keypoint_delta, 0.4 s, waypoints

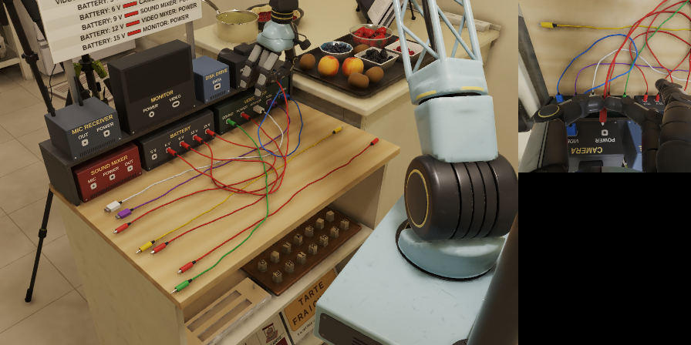R 43 641 1344, -8 100 2, -73 -5 -69, 0, tips 0 -12 158, 30 94 176, 0 8 160, -30 94 176. Camera 832, 0 59 81, 100 0 0

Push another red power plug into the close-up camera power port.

R472524520499500502499499501t500507496i500501500m500487493r500500500
